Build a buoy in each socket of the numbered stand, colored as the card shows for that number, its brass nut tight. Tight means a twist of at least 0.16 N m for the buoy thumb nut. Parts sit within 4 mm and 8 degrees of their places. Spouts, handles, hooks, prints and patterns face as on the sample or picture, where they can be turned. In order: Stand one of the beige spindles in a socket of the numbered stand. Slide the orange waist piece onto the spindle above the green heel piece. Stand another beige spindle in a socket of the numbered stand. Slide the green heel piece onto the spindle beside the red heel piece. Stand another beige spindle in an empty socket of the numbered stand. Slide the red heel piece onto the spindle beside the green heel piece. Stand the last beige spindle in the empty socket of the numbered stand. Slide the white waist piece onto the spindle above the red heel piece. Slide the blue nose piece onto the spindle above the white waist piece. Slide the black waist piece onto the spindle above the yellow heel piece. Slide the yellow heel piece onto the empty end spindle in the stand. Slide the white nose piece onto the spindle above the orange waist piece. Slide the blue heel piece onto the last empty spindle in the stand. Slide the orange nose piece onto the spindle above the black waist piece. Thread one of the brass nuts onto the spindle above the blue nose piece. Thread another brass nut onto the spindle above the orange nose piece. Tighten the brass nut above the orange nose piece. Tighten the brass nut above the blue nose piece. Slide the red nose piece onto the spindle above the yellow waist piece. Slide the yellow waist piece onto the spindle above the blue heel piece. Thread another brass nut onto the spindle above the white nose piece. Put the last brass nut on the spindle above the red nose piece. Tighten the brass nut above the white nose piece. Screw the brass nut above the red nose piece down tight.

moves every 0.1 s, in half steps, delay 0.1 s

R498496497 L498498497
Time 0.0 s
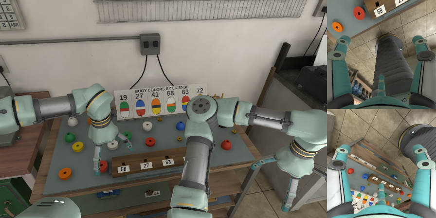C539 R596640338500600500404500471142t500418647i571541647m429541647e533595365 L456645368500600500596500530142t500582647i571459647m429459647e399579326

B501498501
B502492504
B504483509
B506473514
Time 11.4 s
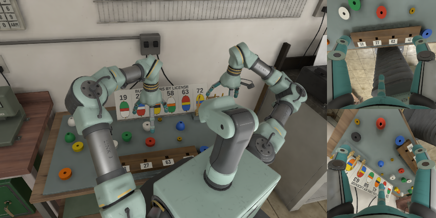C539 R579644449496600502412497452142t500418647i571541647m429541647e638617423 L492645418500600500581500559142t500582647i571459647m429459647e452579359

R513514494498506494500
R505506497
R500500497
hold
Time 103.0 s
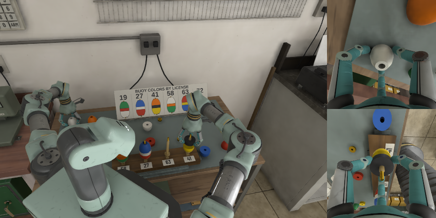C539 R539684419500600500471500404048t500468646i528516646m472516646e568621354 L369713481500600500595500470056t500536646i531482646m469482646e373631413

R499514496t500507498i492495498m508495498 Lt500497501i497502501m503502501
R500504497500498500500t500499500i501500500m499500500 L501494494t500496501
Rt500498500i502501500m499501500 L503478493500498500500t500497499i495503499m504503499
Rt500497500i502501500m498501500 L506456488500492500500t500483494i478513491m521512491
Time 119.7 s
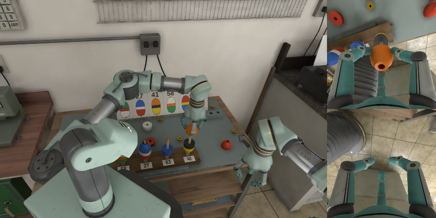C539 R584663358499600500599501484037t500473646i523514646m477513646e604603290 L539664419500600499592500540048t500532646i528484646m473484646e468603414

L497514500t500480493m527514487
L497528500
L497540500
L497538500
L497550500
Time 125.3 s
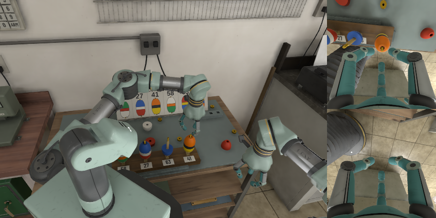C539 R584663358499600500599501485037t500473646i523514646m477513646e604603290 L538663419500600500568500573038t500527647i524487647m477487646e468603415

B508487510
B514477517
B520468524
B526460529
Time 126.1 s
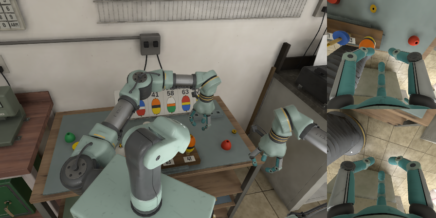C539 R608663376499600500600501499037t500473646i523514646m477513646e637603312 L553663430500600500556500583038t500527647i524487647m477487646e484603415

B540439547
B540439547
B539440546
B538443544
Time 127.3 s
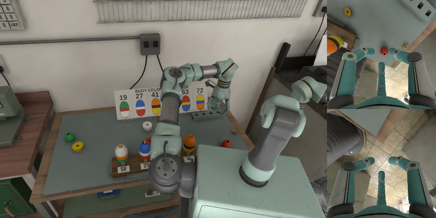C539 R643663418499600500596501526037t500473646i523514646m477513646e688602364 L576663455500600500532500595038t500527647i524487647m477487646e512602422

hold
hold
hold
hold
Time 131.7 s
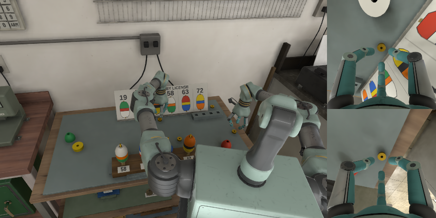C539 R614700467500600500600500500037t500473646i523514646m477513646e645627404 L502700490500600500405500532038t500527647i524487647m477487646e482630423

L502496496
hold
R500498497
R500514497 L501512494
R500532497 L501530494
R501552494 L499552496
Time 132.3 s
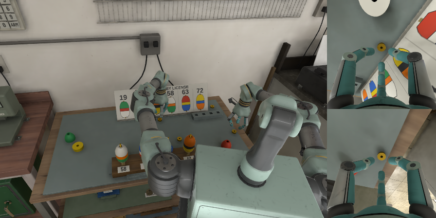C539 R614700467500600500600500500037t500473646i523514646m477513646e645627404 L502700491500600500405500532038t500527647i524487647m477487646e482630423

R501562494 L499560496
R501554494 L499554496
R502540496t500502500i499499500m502499500 L501538494t500497500i498501500m502501500
R500518497t500504500i496498500m504498500 L501518494t500494500i496502500m504502500
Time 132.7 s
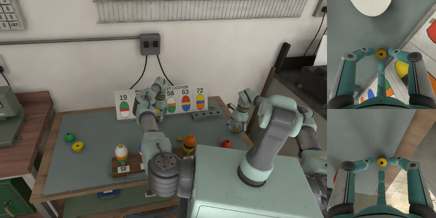C539 R614711467500600500600500500037t500473646i523514646m477513646e643634404 L502711490500600499405500532038t500527647i524487647m477487646e485637423

R499508496500498500500t500504500 L501504494502498499500i496502500
R499498496t500504500i496498500m504498500 L501498494t500495500i496502500m504502500
Rt500504500i496498500m504498500 Li496502500m504502500
Rt500501500i499499500m501499500 Lt500489495i487507494m512507494
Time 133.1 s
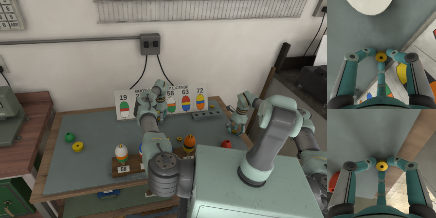C539 R614714466500600500600500501029t500478646i520512646m481511646e643635404 L502713491500600500405500531028t500521647i520489647m480489646e485638423

Rt500510496i487492494m513492494 Lt500481490i477513486m522513487
Rt500517491i478487486m522487486 Lt500483491i480512487m520511488
Rt500519490i476486485m524486484 L501494494t500485493i481511489m518511490
R499478496i478488486m522488486 L500478493500496500500t500484492i480511488m519512488
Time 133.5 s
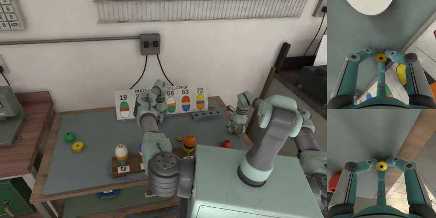C539 R614714466500600500600500501022t500481645i517509645m484509646e643635404 L502714491500600500405500531021t500518645i517490645m484490645e485638423

R494456492t500518490i476487485m523487485 L499458488500490500500m520512488
R477430482t500519490m524486484 L495432472500484500500
R456416468i475486484 L491416448500480500500
R432410455t500519490 L482410422500478500500
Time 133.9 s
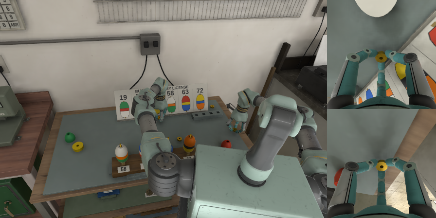C539 R613708466500600500600500501021t500482645i517509645m484509645e644631404 L502708489500600500404500527021t500518645i517490645m484490645e481635422

R417414443 L480412404500476500500
R408422438 L478420396500476500500
R404428435 L481426392500476500500
R402432437 L480432387497476500500
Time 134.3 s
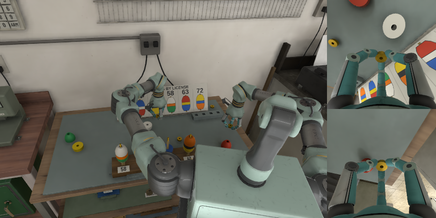C539 R600693457500600500600500501021t500482645i516509645m484509645e645621404 L498693475500600501401500513021t500518645i517490645m484490645e461624414

R401436435 L479434386497476500500
R401438435 L478436384497476500500
R397440433 L478438384498476501500
R397442433e442478511 L478440384498476501500
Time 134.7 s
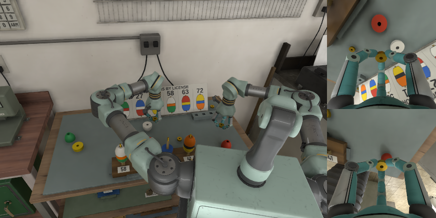C539 R582681446500600500600500501021t500482645i516509645m484509645e639613405 L494682455500600501400500498021t500518645i517490645m484490645e446619403

R397444433e436478510 L479442383497476500500
R397448433 L478444381499476498500
R397450433 L478446381499476498500
R396452431 L478450381498476501500
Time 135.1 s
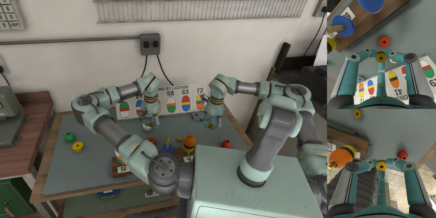C539 R563672434500600500600500501021t500482645i516509645m484509645e628608406 L490672434500600501401500483021t500518645i517490645m484490645e434616391

R399458432 L478458384497476500500
R413472441 L482472401497478500500
R431488453 L487486421497482500500
R458500471 L493500451498488501500
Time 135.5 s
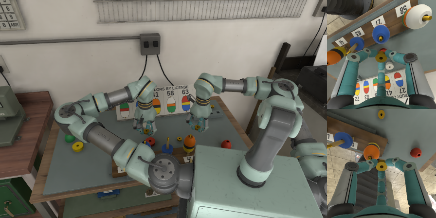C539 R544665423500600500600500501021t500482645i516509645m484509645e613603407 L486665414500600501405501468021t500518645i517490645m484490645e426616379

R480508485 L499506474
R495508493 L502506489
L502502496
hold
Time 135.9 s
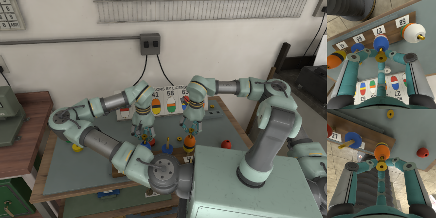C539 R539666419500600500600500501021t500482645i516509645m484509645e608604407 L485666408500600500407500463021t500518645i517490645m484490645e424617375

hold
hold
L503496498500498500500
hold
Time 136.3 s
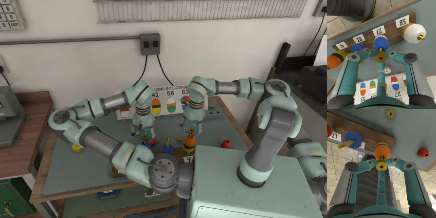C539 R539666419500600500600500501021t500482645i516509645m484509645e608604407 L485666408500600500407500463021t500518645i517490645m484490645e424618375

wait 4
L502498499
hold
hold
L502496499
Ri476486484m525487484
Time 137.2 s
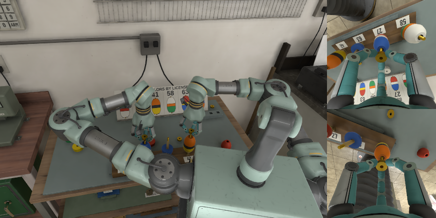C539 R539666419500600500600500501021t500482645i516509645m484509645e608604407 L485666408500600500407500463021t500518645i517490645m484490645e424618375

hold
R500500497 L502500499
R502512499 L500512497
R502524499 L502524496
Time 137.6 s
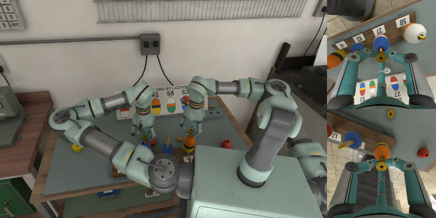C539 R539666419500600500600500501021t500482645i517509645m485509645e608604407 L485666408500600500407500463021t500518645i517490645m484490645e424618375

R502526499 L502526496i479510488
R503516498 L502518496
R502506496 L500506497
R502500496
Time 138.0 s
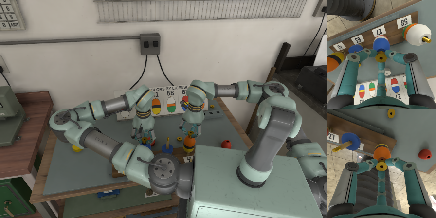C539 R539670419500600500600500501021t500482645i517509645m485509645e608607407 L485671408500600500407500463021t500518645i516490645m484490645e424619375

hold
hold
R502504499 L502504499
R502510499500504500500 L502510499500506500500
R503510498500530500500 L503510498500532500500
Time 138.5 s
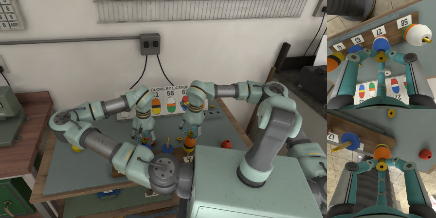C539 R539671419500600500600500501021t500482645i517509645m485509645e608607407 L485671408500600500407500463021t500518645i516490645m484490645e424619375

R502504496500560500500 L502504496500564500500
R502500496500590500500e501526504 L502500496500596500500
R500500497502608499500 L500500497500616500500
R502500499500618500500i474487484m523485484 L502500499500626500500e499490498
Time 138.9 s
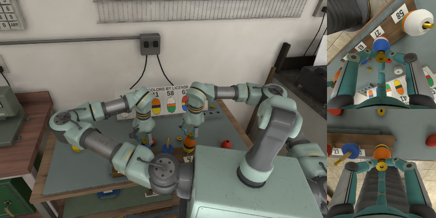C539 R539672419500600500590500456021t500482645i517509645m485510645e608612408 L485672408500600500401500512021t500518645i516489645m483491645e424620375

R502498499502622499500 L502500499500630500500t500485493i480512489
R502500499500622500500 L500500497500632500500
R500500497500622500500 L500500497500632500500
R500500497500622500500 L500500497500632500500
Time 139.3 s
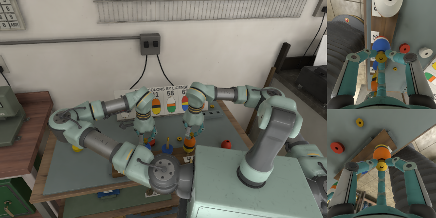C539 R539672419500600500544500410021t500482645i517509645m485509645e608614409 L485672408500600500431500573021t500518646i516490645m483491645e424618374

R502500496500622500500e495534503 L503500498500630500500
R502500496502622499500 L503500498500630500500
R500500497500622500500 L503500498500630500500i481511489m520510488
R500498497500622500500 L500500497500632500500e502488499
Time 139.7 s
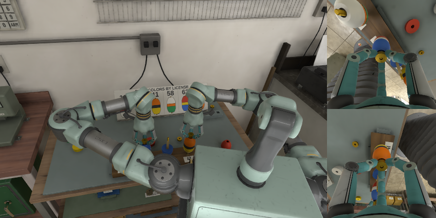C539 R539672419500600500471500404021t500482645i517509645m485509645e608619409 L485672408500600500504500600021t500518646i516490646m483491645e424618374

R500500497500622500500 L500500497500632500500
R500500497500622500500 L500500497500632500500
R500500497500622500500e493538500 L500500497500632500500
R502498499500622500500 L500500497500632500500
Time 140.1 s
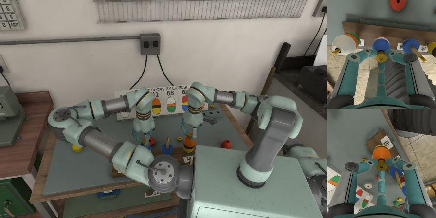C539 R539672419500600500409500458021t500482645i517509645m485509645e607626409 L485672408500600500581500559021t500518646i516490646m484491645e424616374

R503500498500620500500e493522500 L500500497500630500500
R502500499500610500500 L502500496500630500500
R500498497500594500500 L502500496500630500500
R500498497500560500500i474488484 L500500497500632500500
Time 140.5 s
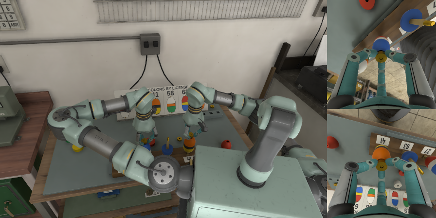C539 R539673419500600500402500519021t500482645i517509645m485509645e606629409 L485672408500600500600500493021t500518646i516490646m484491645e424615374

Rt500515493i480491489m518488489 L502500499500632500500
Rt500505498i493496497m507496497 L502500499500632500500e504488502
R500500497500494500500t500499500i501500500m500501500 L502500499500632500500
R503500498500468500500t500498500i502501500m499501500 L500500497500630500500
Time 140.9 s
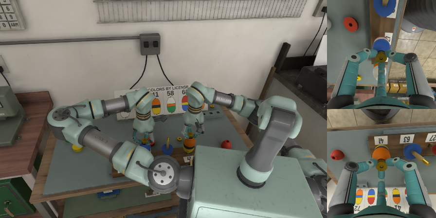C539 R539672419501600500407501537022t500481645i517510645m484509646e606630409 L485672408500600500564500423021t500518646i516490646m484491645e424615374

R503500498500436500500t500497500i503501500m498502500 L500500497500628500500
R503500498500402500500t500496500i503501500m497502500 L500500497500618500500
R500498497500384500500t500490500i508504500m490506500 L502500499501600502500
R500496497500374500500t500492501i507504501m491505501 L502500499501564502500
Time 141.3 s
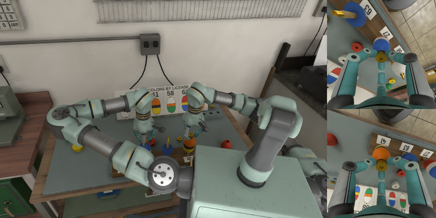C539 R539673419501600500400501496030t500477645i521511646m481511646e606628409 L485673408501600500494500400021t500518646i516490646m484491645e424613373

R502496499501372502500t500494501i505504501e504470499 L502500499500532500500t500489495i486509492m515507492
R502496499500370500500 L500500497500508500500t500496499i495503498m505503498e504496502
R503498498500370500500i501501500 L500500497500496500500t500501500i500499500m499500500
R500496497500370500500 L502498496500468500500t500502500i501499500m498499500
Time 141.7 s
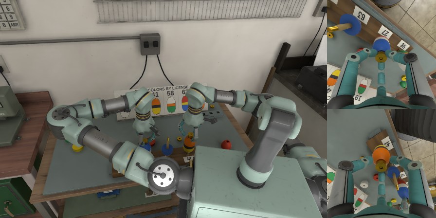C539 R539673419501600500432501426045t500469646i526515646m473516647e608622409 L485673408500600500474500403023t500518646i517490646m483490645e424614373

R502498496500370500500 L502500496500436500500t500503500i502498500m497499500
R500498497500370500500e500478497 L502500499500402500500t500504500i503498500m497498500
R502496499500372500500 L502498499501384502500t500510500i508495500m492495500
R502498499500372500500 L502496499500374500500m493496501
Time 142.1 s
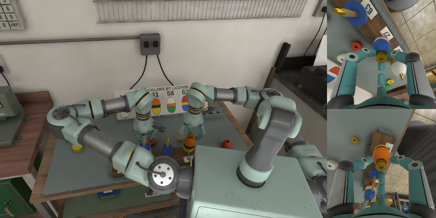C539 R538673419500600500516500401046t500469646i527515646m473516647e608615409 L485673408500600500524500403033t500524646i521487646m479487645e424614373

R503496498500372500500 L502496496500372500500t500507500
R502498496500370500500 L502496496500370500500i503499501m497499501e502500503
R502498496500370500500 L500498497500370500500
R502498499500370500500 L502496499500370500500
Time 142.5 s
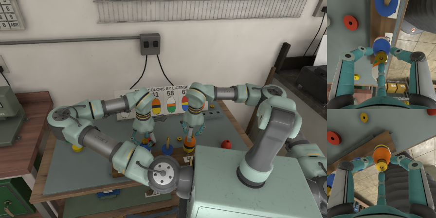C539 R539673419500600500575500434046t500469646i527515646m473516647e608611408 L485673408500600500581500441046t500531646i527484646m474485646e424615373

R502498499500370500500e498486497 L502498499500370500500
R502496499498370501500 L502498496500370500500
R502498496498370501500 L500498497500370500500
R502498496500370500500 L500498497500370500500
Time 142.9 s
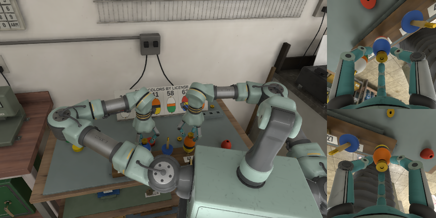C539 R539673419500600500600500508046t500469646i527515646m473516647e608608407 L485673408500600500599500517046t500531646i527484647m473485646e424616374

R502498496500370500500 L502496499500370500500
R500496497500370500500 L503496498501370502500e501502504
R502496499500372500500 L503496498501370502500
R502498499500372500500 L503498498500370500500
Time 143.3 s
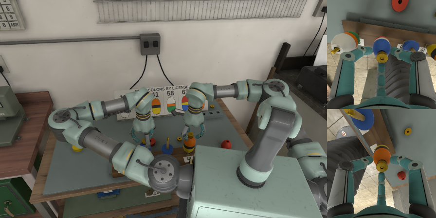C539 R538673419500600499564501577046t500469646i527515646m473516647e607604406 L485673408500600500556500583047t500531646i527484647m473485646e424617374

R503498498500370500500 L500498497500370500500
R500498497500370500500e494498499 L500498497500370500500
R500496497500372500500t500504500i497498500m503498500 L500496497500370500500
R500498497500384500500t500512500i490494500m510494500 L502496499500372500500e501500502
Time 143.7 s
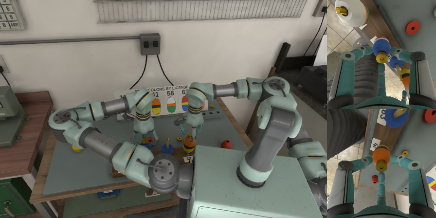C539 R539673419500600500490500599046t500469646i527515646m473516647e607601406 L485673408500600500480500598047t500531646i527484647m473485646e424618374

R503498498500402500500m510494500 L502498499500372500500
R502498496500436500500t500508497i490494496m511494496 L502498499500370500500
Rt500502500i498499500m502499500 L502498496500370500500
Rt500507497i492496496m508495496 L502498496500370500500
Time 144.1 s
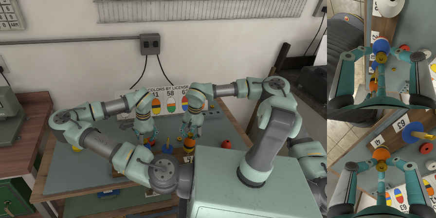C539 R539673419501600500439500579024t500480646i518510645m482510646e606600405 L485673408500600500416500554047t500531646i527484647m473485646e423619374

Rt500516493i481490490m519489490 L502496496500370500500
Rt500525486i470483479m530482478 L500496497500370500500e500502500
Rm530483479 L502496499500372500500t500497501i496502500m503502500
Rt500521488i474484482m528485481 L502498499500384500500t500489501i489506500m510506500
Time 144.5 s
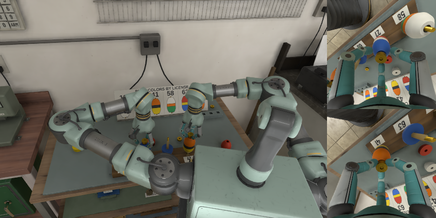C539 R539673419501600500438501579021t500482645i516510645m483509646e606600405 L484673408500600500403500478046t500531646i527484647m473485646e423620374

Rt500519490i477485485m526486484 L503498498500402500500t500489500
Rt500518491i478486486m524487485 L502498496500438500500t500495498i494504497m506503498
Rt500517491i479487486 L502496496500470500500t500485493i480511489m519511490
Ri479487487m523488486 Lt500497499i496502498m504502498
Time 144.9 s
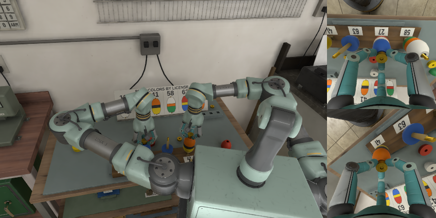C539 R539673419501600500438501579021t500482645i516509645m483509646e606600405 L485673408500600500428500431026t500521646i518490646m482490646e423621374

Rt500516492i480487488m522488487 Lt500489496i486508494m514508494
Lt500478489i473515483m527515483
Rm521489487 Lt500471483i465520473m535519473
Lt500474485i468518476m532518476
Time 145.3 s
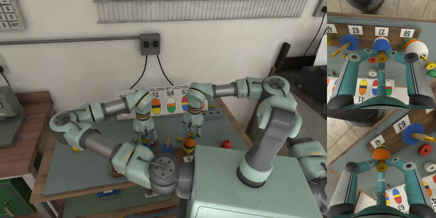C539 R539673419501600500438501579021t500482645i516509645m483509646e606600405 L485673408500600500429500429021t500519645i515491645m484491645e423621374

Ri481488488m521489488 L502496499t500477487i472517480m529516480
Rt500515492m520489488 Lt500479488i474516482m526514482
Rt500515493 Lt500481490i476515484m525513484
Ri481489489 Lt500482491i477514485m524513485
R502496499500516500500 L502496496500516500500i478514486m523512486
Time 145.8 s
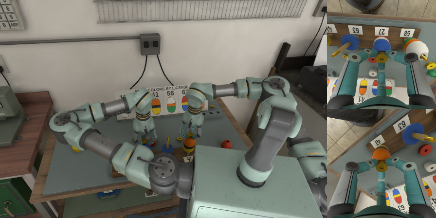C539 R539673419501600500438501579021t500482645i517509645m484510646e606600405 L485673408500600500429500430021t500519645i515491645m484491645e423621374

R502496499500546500500 L500496497500546500500t500483491i478513486m522512486
R502496499500580500500 L500496497500580500500t500483492i479513487m521512487
R502496496501608502500t500515493i482489489m519489489 L502496499500608500500
R502496496501622502500 L503496498500622500500t500484492e501490502
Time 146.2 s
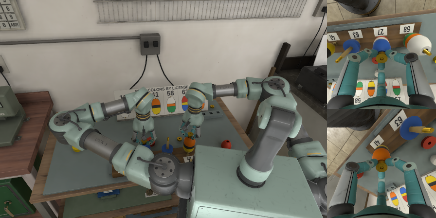C539 R539673419501600499458501591021t500482646i517509645m484510646e606601406 L485673408500600500415500448021t500519645i516491645m484491645e423621374

R502496496501628502500 L503496498501630502500i480512488m520511488
R503498498500630500500t500514493i482490490m518489490 L502498496503630500500t500484492
R502498499500630500500 L502498496500630500500
R500498497500630500500e499522506 L500496497500630500500i481512489m519510489
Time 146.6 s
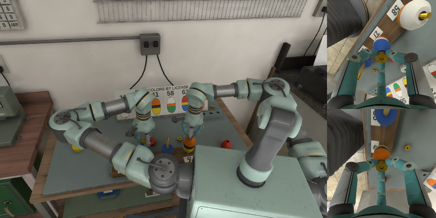C539 R539673419500600500532500595021t500482646i517509645m484510646e607603406 L485673408500600500402500522021t500519646i516491646m484491645e424619374

R500496497500630500500i482491490m517490490 L502496499500630500500
R502496496500630500500 L502496499500630500500
R503496498500630500500 L500498497500630500500e502488499
R502498496500630500500 L502496496500630500500t500485493i481511489
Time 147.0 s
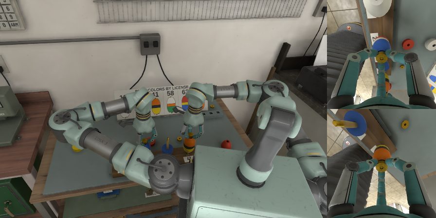C539 R539673419500600499591500543021t500482646i517509645m484510646e608606407 L485673408500600500447500585021t500519646i516491646m484491645e424619374

R500496497502630499500 L502496496500630500500
R500496497502630499500e501524504 L502496496500630500500
R500496497500630500500 L502498499500630500500
R502498496501630502500 L502496499500630500500m518510490
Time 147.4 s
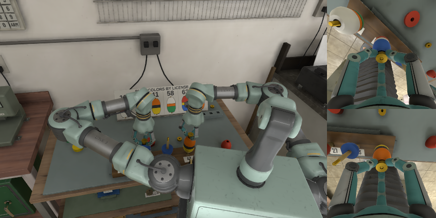C539 R539673419500600500590500456021t500482646i516509645m484510646e608610408 L485673408500600500534501594021t500519646i516491646m484491645e424617374

R502498496500630500500 L503496498500630500500
R502496496500630500500 L502496496500630500500
R502496499500632500500e493532505 L500498497500630500500t500486493
R502498499500630500500 L500498497500630500500i482511489
